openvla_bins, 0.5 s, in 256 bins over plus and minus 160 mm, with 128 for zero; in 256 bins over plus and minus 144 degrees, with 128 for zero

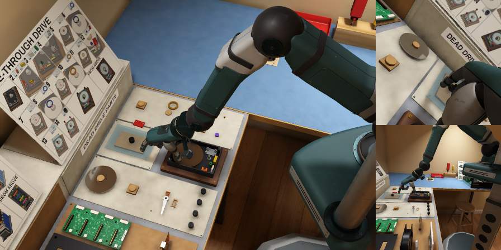R -82 86 1310, -1 60 80, -95 -25 17, 69, tips 16 -10 123, 16 104 124, 6 43 74. Base. Camera 1145, 0 -62 -79

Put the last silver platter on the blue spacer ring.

61 144 116 129 125 123 189 128 128 128 128 128 128 128 128 128 128 128 128
